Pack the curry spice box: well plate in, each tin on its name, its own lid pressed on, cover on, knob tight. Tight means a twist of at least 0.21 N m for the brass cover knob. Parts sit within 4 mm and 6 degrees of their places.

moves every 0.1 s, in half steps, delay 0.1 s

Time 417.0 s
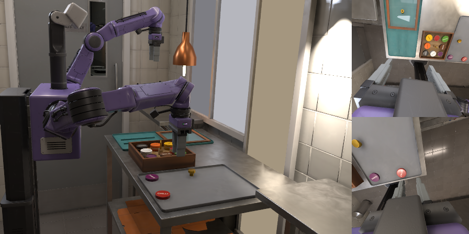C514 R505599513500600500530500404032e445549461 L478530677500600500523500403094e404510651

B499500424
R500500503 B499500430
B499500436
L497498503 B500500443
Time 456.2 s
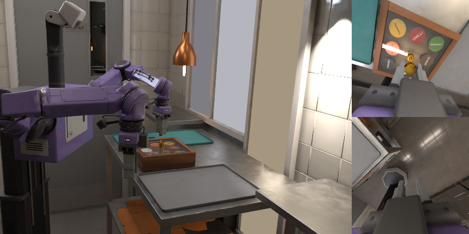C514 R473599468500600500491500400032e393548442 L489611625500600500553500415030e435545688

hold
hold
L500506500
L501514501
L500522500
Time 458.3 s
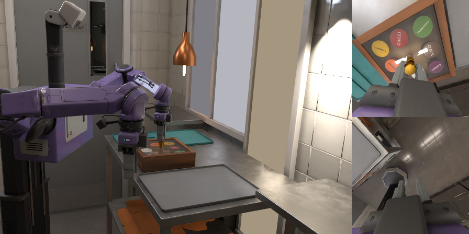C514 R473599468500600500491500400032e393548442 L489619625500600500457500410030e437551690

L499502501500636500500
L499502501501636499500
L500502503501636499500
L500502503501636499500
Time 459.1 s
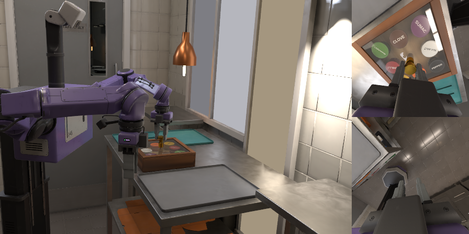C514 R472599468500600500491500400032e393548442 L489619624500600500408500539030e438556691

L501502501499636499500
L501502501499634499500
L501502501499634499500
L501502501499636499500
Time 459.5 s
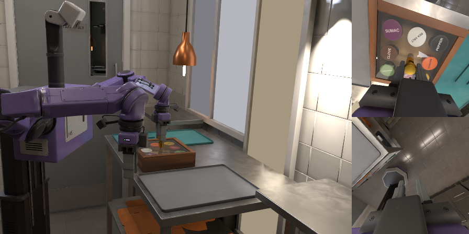C514 R472599468500600500491500400032e393548442 L489619625500600500473500596030e438558691

L501502501499636499500
L503502500499636499500
L503502500499628499500
L503502500500590500500
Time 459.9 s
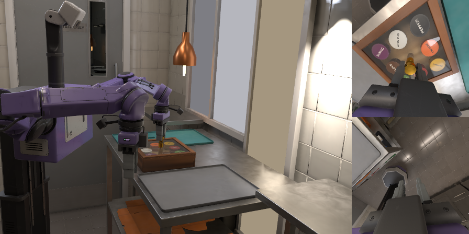C514 R472599468500600500491500400032e393548442 L489619625500600500551500586030e438560692

L503502500500548500500
hold
hold
hold
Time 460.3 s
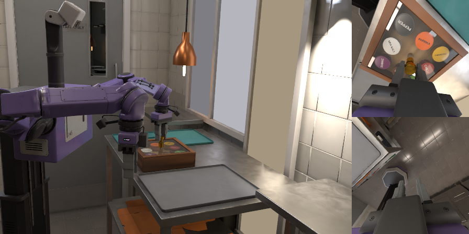C514 R472599468500600500491500400032e393548442 L489619625500600500568500573030e438561692

L500500500500500500500
hold
hold
hold
L501500499500454500510
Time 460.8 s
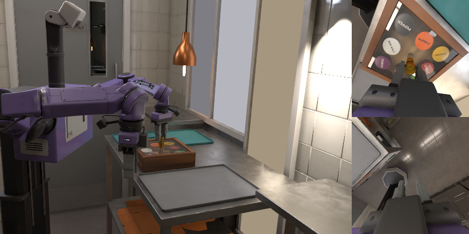C514 R472599468500600500491500400032e393548442 L489619625500600500568500573030e438561692

L501502499500408500500
L501502499500374500500
L500500500500366500500
L500500500500364500500e499490499
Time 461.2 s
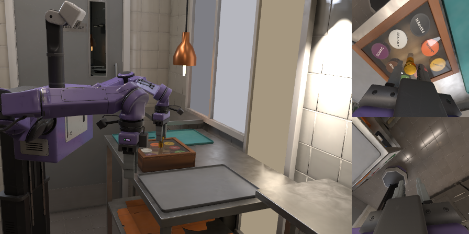C514 R473599468500600500491500400032e393548442 L489619625500600500513500599040e438558691

L500500500500364500500
L500500500500364500500
L500500500500364500500
L500498500500364500500
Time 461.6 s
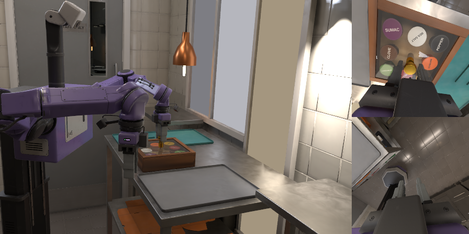C514 R473599468500600500491500400032e393548442 L489619625500600500445500584040e438557691

L500498500500364500500
L500498500500364500500e496480496
L500500500500364500500
L500500500500364500500
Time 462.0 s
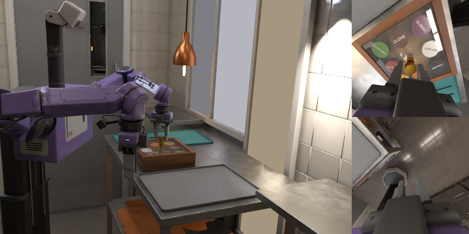C514 R472599468500600500491500400032e393548442 L489619625500600500402500518040e437552690

L500500500500364500500e498474491
L500500500500364500500
L500500500500364500500
L500500500500366500500e495466486
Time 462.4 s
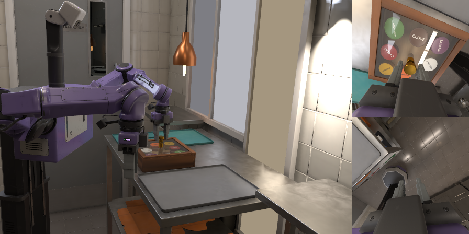C514 R473599468500600500491500400032e393548442 L489619625500600500419500441040e437548689

L500500500500366500500
L499500501499366501500
L499500501500364500500e491456478
L500498500500364500500
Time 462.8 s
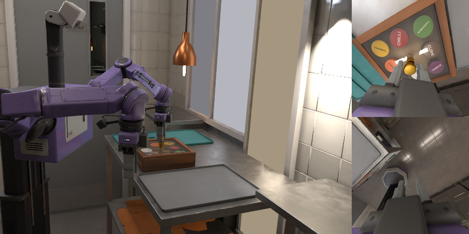C514 R473599468500600500491500400032e393548442 L489619625500600500487500401040e436541686

L500500500500364500500e492452470
L500498500500364500500
L500500500500372500500e489450464
L500498500500410500500
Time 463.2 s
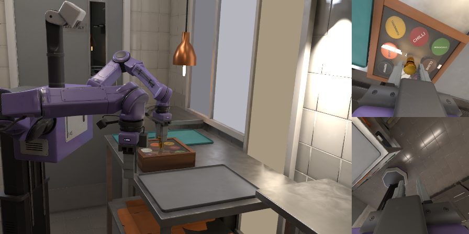C514 R473599468500600500491500400032e393548442 L489619625500600500570500429040e434530678

L500500500499452499500
hold
L500500503500498500500
hold
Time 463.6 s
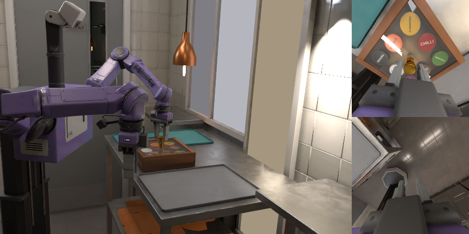C514 R472599468500600500491500400032e393548442 L489619625501600500584500445040e433528677

L500500500
L499500499500508500481
L499500499500546500500
L500500500500592500500e508540533
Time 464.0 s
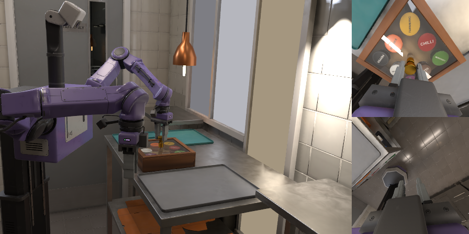C514 R472599468500600500491500400032e393548442 L489619625500600500582500442030e434528677

L500500500500624500500
L500500500500638500500e510560542
L500500500500640500500
L500500500500640500500e509558532
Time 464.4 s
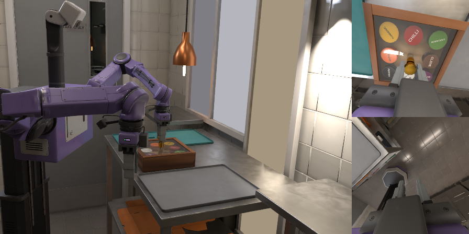C514 R473599468500600500491500400032e393548442 L489619625500600500514500401030e435538684

L500500500500640500500
L500500500500640500500
L500500500500640500500e506538516
L500500500500638500500
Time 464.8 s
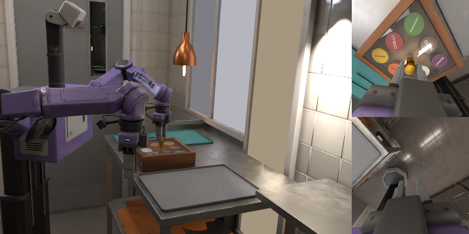C514 R473599468500600500491500400032e393548442 L489619625500600500436500423030e437546688

L500500500500638500500
L500500500500640500500e505532512
L501500501500640500500
L501500501500640500500
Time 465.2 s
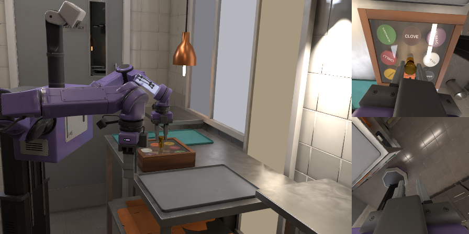C514 R472599468500600500491500400032e393548442 L489619625500600500401500485030e437550689

L501500501500640500500
L501500501500640500500
L501500501500640500500e502528509
L501500501500640500500
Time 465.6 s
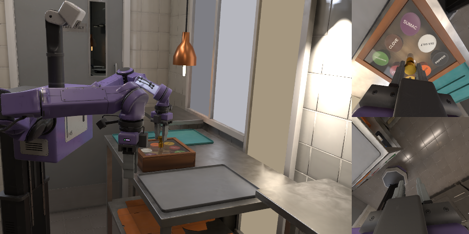C514 R472599468500600500491500400032e393548442 L489619625500600500423500563030e438554690

L501500501500640500500
L501500501500640500500
L501500501499640499500
L501500501499640499500
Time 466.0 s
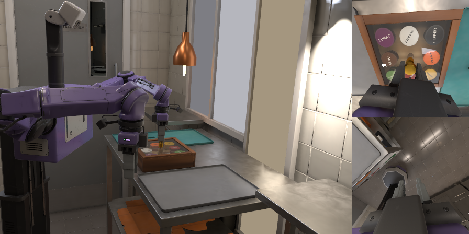C514 R472599468500600500491500400032e393548442 L489619625500600500506500600030e438559691

L503500500500640500500
L503500500500632500500
L503500500500594500500
hold
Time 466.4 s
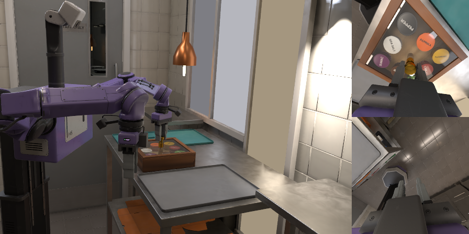C514 R472599468500600500491500400032e393548442 L489619625500600500573500568030e439560692

hold
hold
hold
L501500499499454499510e499502501
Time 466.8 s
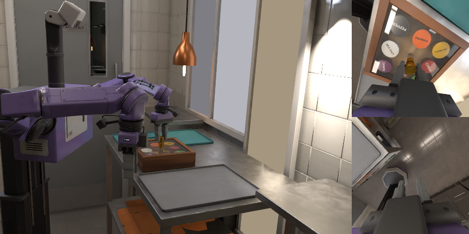C514 R472599468500600500491500400032e393548442 L489620625500600500578500563030e439560692

L501500499499406499500
L500500500500370500500
L500500500500362500500
L497500500500360500500e497484497
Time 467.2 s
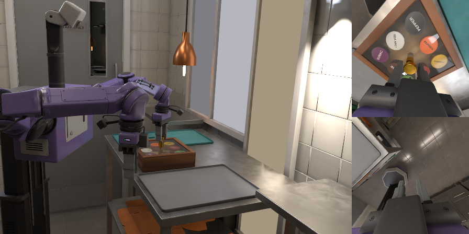C514 R473599468500600500491500400032e393548442 L489620625500600500535500594040e438560692

L499500499500360500500
L500500500500360500500
L500500500500360500500e500488497
L500500500500360500500
